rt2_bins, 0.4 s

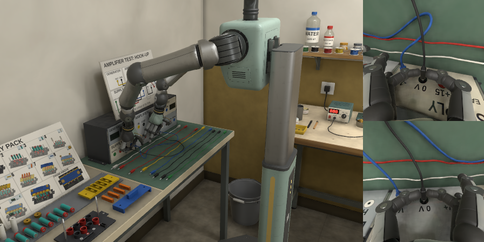R 621 -62 39, 24 3 -97, 0 100 3, 8, tips 0 -14 129, 23 77 145, 0 12 131, -23 78 145. L 634 156 39, 21 -24 -95, 11 97 -22, 8, tips 0 13 128, 23 -78 145, 0 -13 131, -23 -77 145. Base. Camera -407 1434 815, 46 -81 -36, -88 -48 -3

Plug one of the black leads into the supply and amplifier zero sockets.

0 126 128 128 128 128 128 232 128 126 128 128 128 128 128 130 128 128 128 128 125 128 128 128 128 129 232 128 129 128 128 126 127 128 127 128 128 126 127 128 128 128
